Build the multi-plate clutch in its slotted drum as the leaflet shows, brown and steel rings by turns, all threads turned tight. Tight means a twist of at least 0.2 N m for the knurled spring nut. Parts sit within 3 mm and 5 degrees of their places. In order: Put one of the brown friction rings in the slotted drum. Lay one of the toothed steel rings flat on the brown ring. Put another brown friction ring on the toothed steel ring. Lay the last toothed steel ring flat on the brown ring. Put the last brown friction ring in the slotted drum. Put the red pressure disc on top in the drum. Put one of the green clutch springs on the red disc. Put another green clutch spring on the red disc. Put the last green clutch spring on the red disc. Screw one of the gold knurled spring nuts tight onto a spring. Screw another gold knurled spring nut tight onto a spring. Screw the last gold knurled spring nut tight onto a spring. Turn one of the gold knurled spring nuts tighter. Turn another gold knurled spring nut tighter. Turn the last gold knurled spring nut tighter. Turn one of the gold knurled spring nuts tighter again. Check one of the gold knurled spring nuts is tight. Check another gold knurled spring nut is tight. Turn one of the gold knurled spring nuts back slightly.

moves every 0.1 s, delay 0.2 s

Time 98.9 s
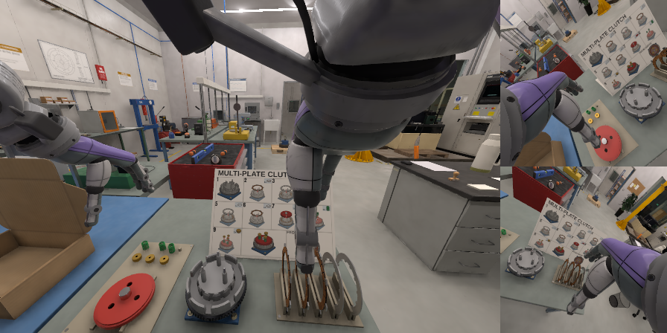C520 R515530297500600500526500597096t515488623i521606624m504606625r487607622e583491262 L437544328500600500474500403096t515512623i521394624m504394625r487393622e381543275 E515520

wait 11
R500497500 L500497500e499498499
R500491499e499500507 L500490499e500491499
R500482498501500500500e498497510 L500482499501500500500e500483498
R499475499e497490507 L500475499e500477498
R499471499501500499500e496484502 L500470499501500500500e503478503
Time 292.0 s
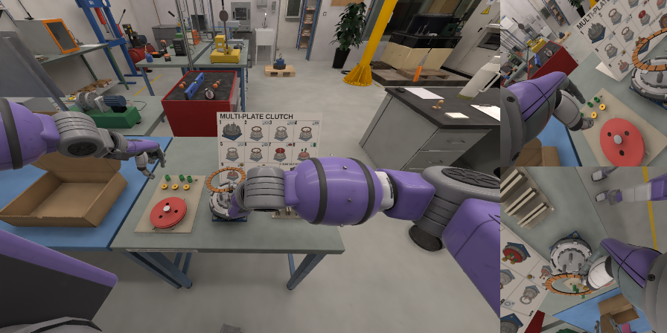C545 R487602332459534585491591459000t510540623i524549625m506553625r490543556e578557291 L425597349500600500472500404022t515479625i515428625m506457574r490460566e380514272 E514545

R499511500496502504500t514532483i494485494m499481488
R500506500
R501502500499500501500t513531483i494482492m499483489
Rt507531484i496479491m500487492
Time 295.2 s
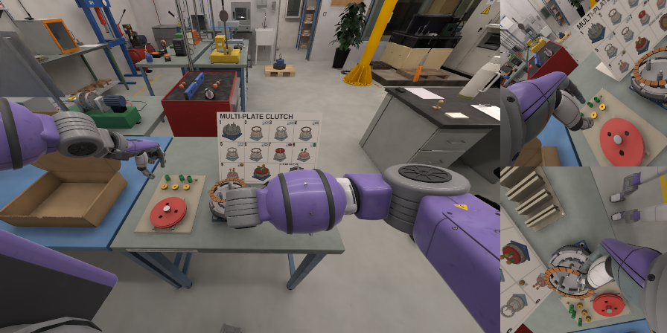C545 R485615332460539583520592467000t516540624i523552626m508553625r490543556e567559294 L425597349500600500472500404022t515479625i515428625m506457574r490460566e380514272 E514545

hold
hold
Ri497484493m496485492
hold
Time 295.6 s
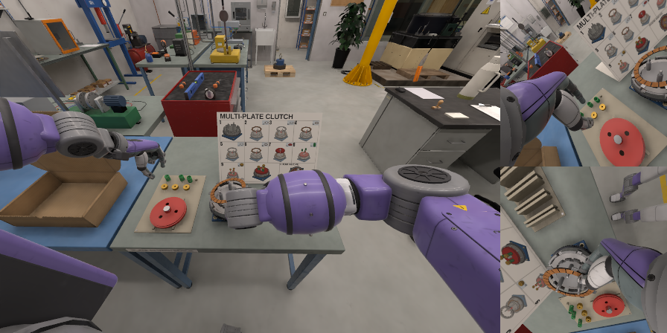C545 R485616332460539583520592467000t515540623i523551626m508553625r490543556e567559294 L425597349500600500472500404022t515479625i515428625m506457574r490460566e380514272 E514545

Rt499529485i497483492m496484491
Rt501529486i498481492
Ri498484493
Rt506529486i497493497
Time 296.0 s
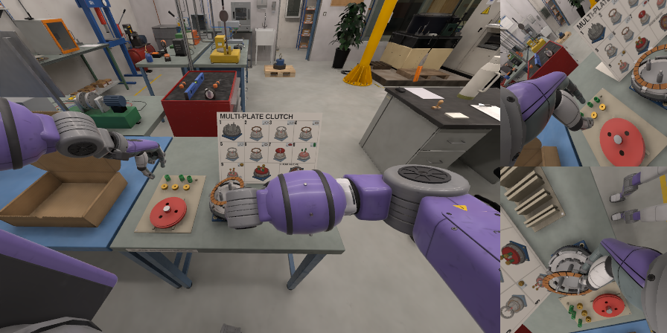C545 R485616332460539583520592467000t510540623i523549625m507554626r490543556e567559294 L425597349500600500472500404022t515479625i515428625m506457574r490460566e380514272 E514545

Rt508527487i499498499m501485492
R501501500t508523490i499498499m502488494
Rt507519492m502489494
R501502501t505516494i497493498m501490495
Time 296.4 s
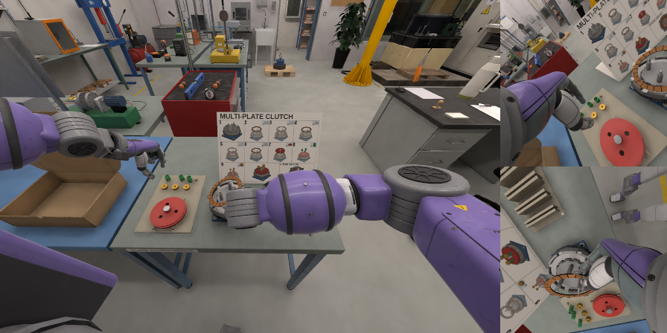C545 R485616332460539583520592467000t508541623i525550626m503554626r490543556e567559294 L425597349500600500472500404022t515479625i515428625m506457574r490460566e380514272 E514545

R501501501t504514495
R501501501t505513496m500489495
R501501500i498495498
Rt506514495i499497499m500490495
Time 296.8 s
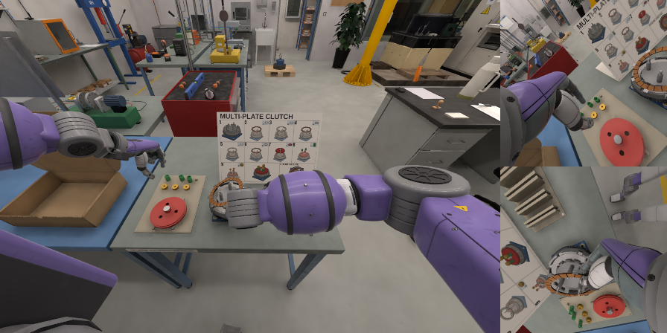C545 R486616332460539583520592467000t509540623i524549625m505555626r490543556e567559294 L425597349500600500472500404022t515479625i515428625m506457574r490460566e380514272 E514545

R501501500
Rt506514495
Rt506514495
hold
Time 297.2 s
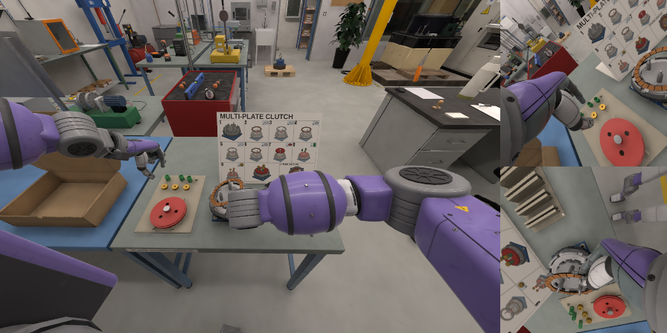C545 R486617333460539583520592467000t511539624i524550626m507554626r490543556e568559294 L425597349500600500472500404022t515479625i515428625m506457574r490460566e380514272 E514545

hold
Rt506513495
hold
hold
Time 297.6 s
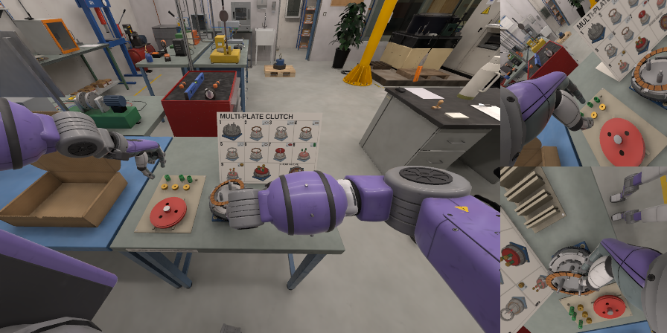C545 R486617333460539583520592467000t512539624i525550626m507553626r490543556e568560294 L425597349500600500472500404022t515479625i515428625m506457574r490460566e380514272 E514545

Rt507514496i498495498m499492496
R500500500500500501500
R500501500500501502500
R500502500500502504500t507514495
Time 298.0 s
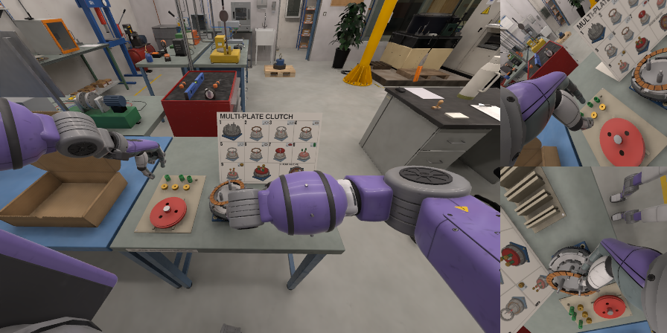C545 R486617333460539583520592467000t512538624i524550626m507553625r490543556e568560294 L425597349500600500472500404022t515479625i515428625m506457574r490460566e380514272 E514545

R500502499500503505500
R501502499499504506500t508515495
R501502499499504506500
R501502500499504506500
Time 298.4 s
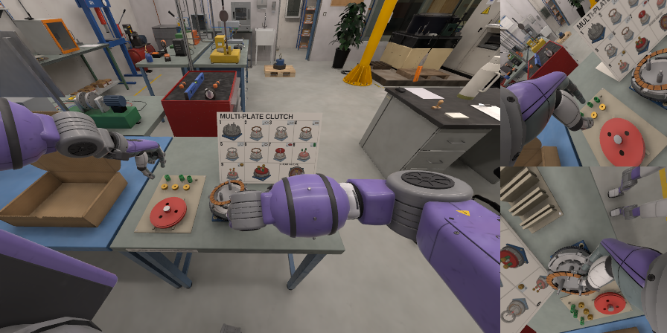C545 R486617332460536584514593466000t513538624i524550625m507553625r490543556e569561293 L425597349500600500472500404022t515479625i515428625m506457574r490460566e380514272 E514545

R500502500499504506500
R500502499499504506500
R501502499499503506500
R501501500500502505500
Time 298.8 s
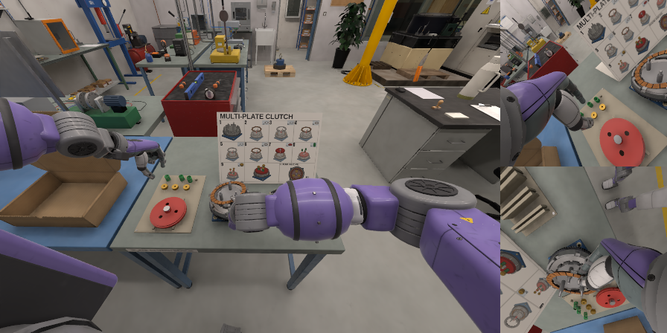C545 R486618332462535586504593464000t513538624i524550625m507553625r490543556e571564291 L425597349500600500472500404022t515479625i515428625m506457574r490460566e380514272 E514545

R500501500500502503500
R499500500500501502500
hold
hold
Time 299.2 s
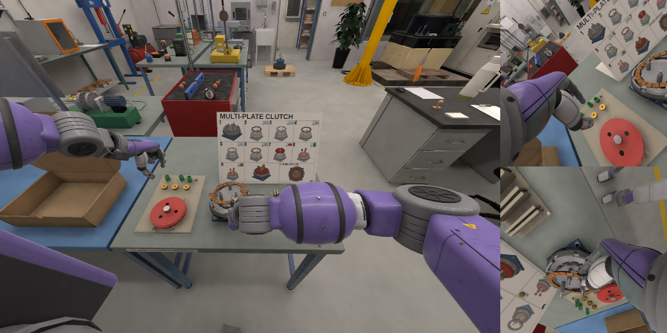C545 R486619332463533587497593463000t513538624i524550625m507553625r490543556e573566289 L425597349500600500472500404022t515479625i515428625m506457574r490460566e380514272 E514545

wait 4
Rt509515495
hold
hold
R500501500
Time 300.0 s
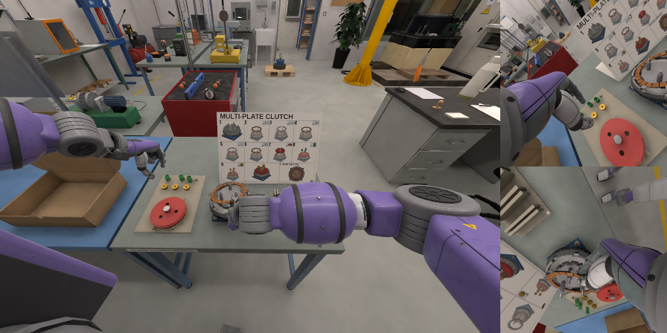C545 R486618332463533587497593464000t513538624i524550625m507553625r490543556e573566289 L425597349500600500472500404022t515479625i515428625m506457574r490460566e380514272 E514545

R500502500
R501504500
R500504500
R500505500
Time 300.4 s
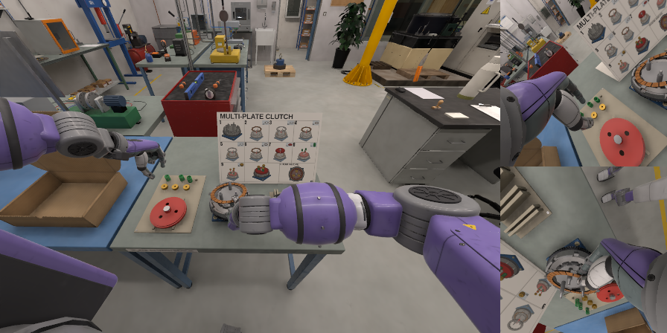C545 R487619332463533587497593464000t515538624i524550625m507552625r490543556e573566289 L425597349500600500472500404022t515479625i515428625m506457574r490460566e380514272 E514545

R500505500
hold
R500502500
hold
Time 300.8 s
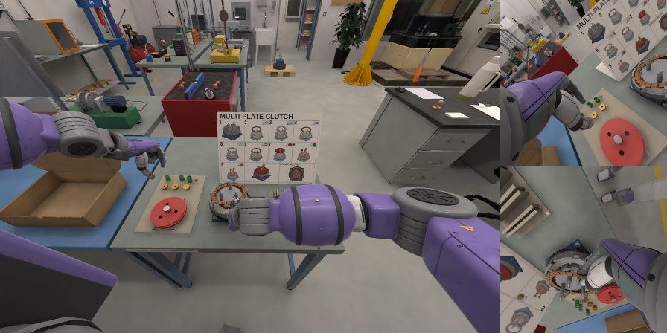C545 R487621333463533587497593464000t515538624i524550625m507552625r490543556e573567289 L425597349500600500472500404022t515479625i515428625m506457574r490460566e380514272 E514545

hold
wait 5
Rt500495500i500500501m500499500
Rt501497499m500499500
Rt502498499m500501500
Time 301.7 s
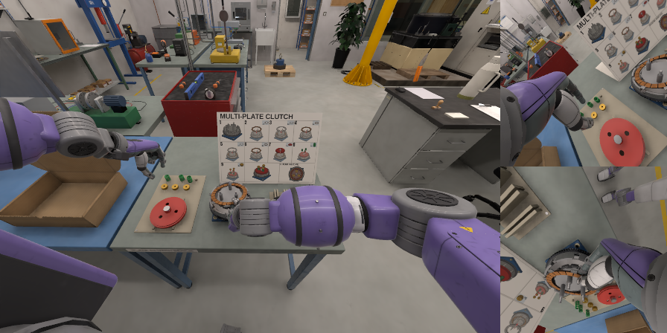C545 R487621333463533587497593464000t515538624i524550626m507552625r490543556e573568288 L425597349500600500472500404022t515479625i515428625m506457574r490460566e380514272 E514545

Rt502497499m500500499
Rt502494500
Rt499491501m500499500
Rt497490500
